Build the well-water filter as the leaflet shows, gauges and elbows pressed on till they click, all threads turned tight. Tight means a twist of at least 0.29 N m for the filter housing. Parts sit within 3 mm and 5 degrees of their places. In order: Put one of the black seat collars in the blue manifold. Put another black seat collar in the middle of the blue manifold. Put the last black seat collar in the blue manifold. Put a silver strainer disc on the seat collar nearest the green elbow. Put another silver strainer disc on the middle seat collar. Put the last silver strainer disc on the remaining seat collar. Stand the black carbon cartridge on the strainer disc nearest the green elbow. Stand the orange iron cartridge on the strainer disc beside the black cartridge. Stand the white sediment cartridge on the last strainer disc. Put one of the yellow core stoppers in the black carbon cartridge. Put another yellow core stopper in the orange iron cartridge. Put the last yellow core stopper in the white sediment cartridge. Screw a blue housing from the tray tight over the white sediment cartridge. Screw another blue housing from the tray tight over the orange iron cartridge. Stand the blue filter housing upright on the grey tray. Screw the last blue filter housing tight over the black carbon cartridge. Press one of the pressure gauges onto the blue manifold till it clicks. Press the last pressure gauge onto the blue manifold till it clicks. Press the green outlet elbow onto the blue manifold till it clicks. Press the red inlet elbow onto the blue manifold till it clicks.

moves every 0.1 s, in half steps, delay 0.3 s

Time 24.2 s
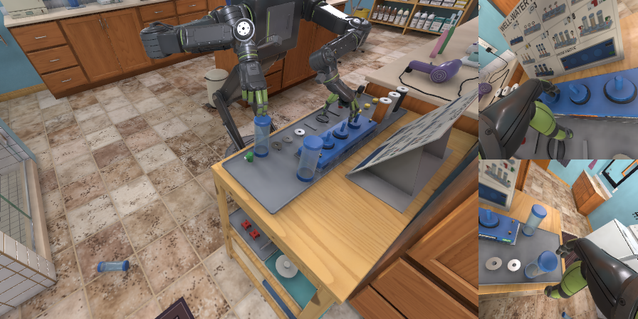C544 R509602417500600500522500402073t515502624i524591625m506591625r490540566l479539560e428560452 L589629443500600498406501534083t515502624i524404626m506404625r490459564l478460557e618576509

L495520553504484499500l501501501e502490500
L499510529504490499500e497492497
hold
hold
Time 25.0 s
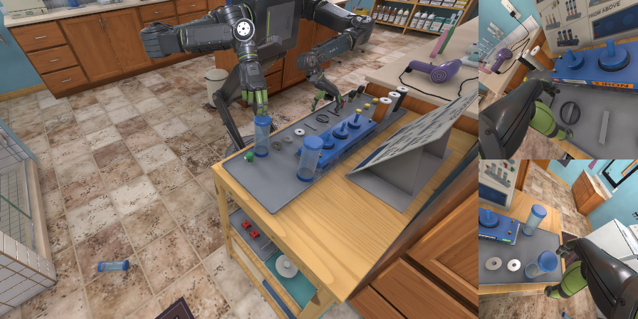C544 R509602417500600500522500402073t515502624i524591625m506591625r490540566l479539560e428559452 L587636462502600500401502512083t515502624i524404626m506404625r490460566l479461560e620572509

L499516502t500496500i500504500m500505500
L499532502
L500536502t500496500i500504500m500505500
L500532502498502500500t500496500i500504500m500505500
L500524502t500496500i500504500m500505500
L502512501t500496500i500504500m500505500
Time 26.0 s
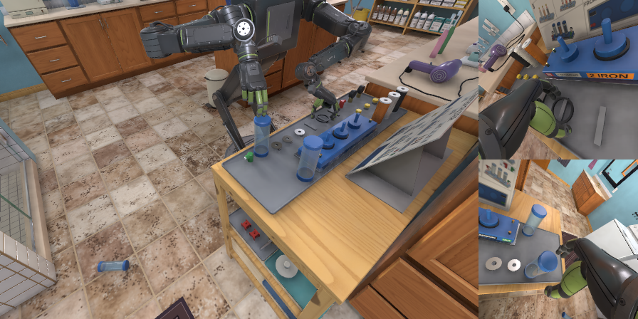C544 R509602417500600500522500402073t515502624i524591625m506591625r490540566l479539560e428559452 L587646462502600499401502512064t515493625i524413626m506416625r490460566l479461560e619578510

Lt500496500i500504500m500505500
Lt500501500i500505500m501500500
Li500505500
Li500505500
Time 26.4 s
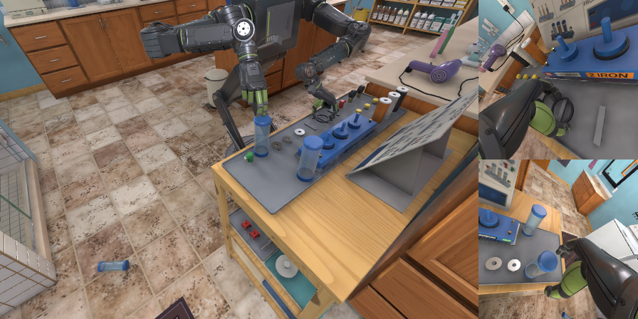C544 R509602417500600500522500402073t515502624i524591625m506591625r490540566l479539560e428559452 L586646462502600499401502512056t515490625i524419626m506421626r490460566l479461560e619578510

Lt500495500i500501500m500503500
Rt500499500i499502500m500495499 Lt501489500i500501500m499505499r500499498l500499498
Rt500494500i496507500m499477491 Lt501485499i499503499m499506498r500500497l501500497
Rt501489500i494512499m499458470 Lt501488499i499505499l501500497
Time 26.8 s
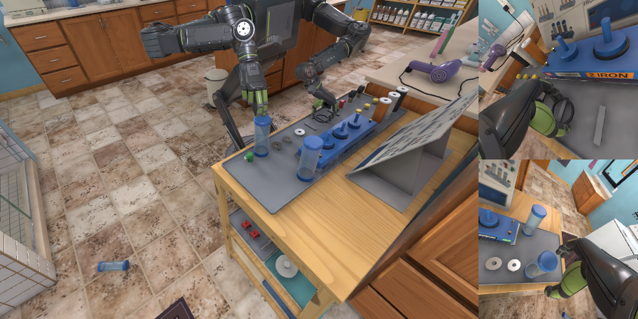C544 R509602417500600500522500402073t515502624i524591625m506590625r490540566l479539560e428559452 L586646462502600499401502513055t515491625i524421626m507421626r490460566l479461560e619578510

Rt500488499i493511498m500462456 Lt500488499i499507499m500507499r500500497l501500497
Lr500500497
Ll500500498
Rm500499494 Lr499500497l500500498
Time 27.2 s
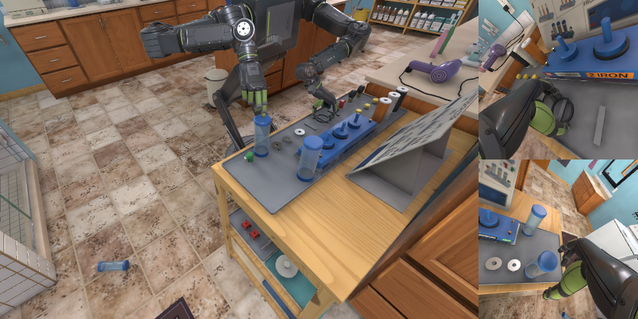C544 R509602417500600500522500402069t515491624i517603624m505548595r490540566l479539560e428559452 L586646462502600499401502512053t515489625i523421625m506422625r491460562l479461556e619578510

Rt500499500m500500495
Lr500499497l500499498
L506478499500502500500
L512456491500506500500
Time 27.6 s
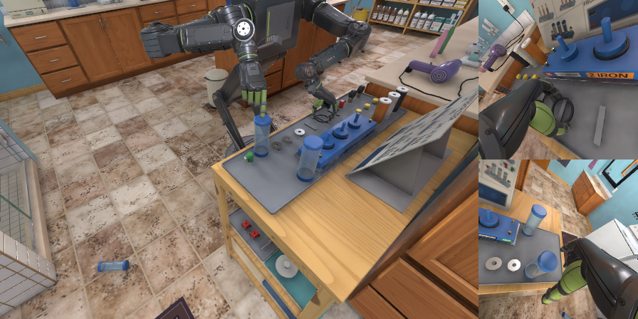C544 R509602417500600500522500402071t515488623i515605624m506543576r490540566l479539560e428559452 L586646462502600499401502512053t515489625i523421625m506422625r490460559l479461554e619578510

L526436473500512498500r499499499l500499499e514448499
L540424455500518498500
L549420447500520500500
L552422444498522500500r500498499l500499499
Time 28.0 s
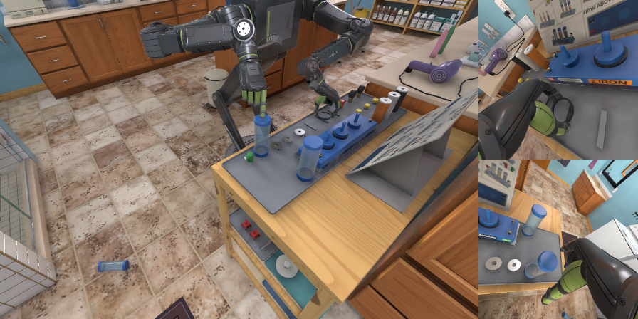C544 R509602417500600500522500402071t515488623i515605624m506543575r490540566l479539560e428560452 L591635457502600499402503519053t515489625i523421625m506422625r490459557l478459552e621572510

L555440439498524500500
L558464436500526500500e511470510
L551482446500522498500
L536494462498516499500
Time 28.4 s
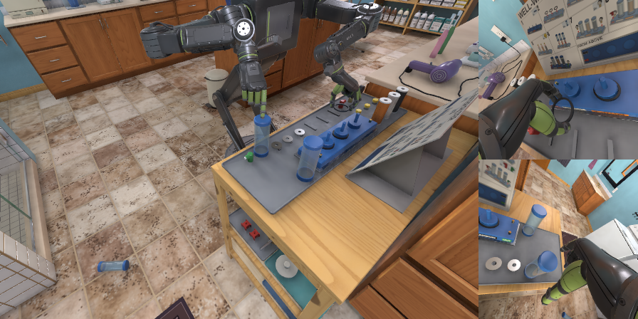C544 R509602417500600500522500402071t515488623i515605624m506543575r490540566l479539560e428560452 L601622446502600499406502534053t515489625i523421625m506422625r490457556l478458551e626561513

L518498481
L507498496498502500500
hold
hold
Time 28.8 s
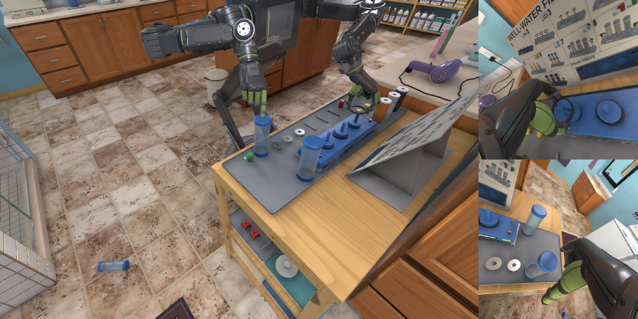C544 R509602417500600500522500402071t515488623i515605624m506543575r490540566l479539560e428560452 L609620436502600499411502545053t515489625i523421625m506422625r490457556l478458551e626559513

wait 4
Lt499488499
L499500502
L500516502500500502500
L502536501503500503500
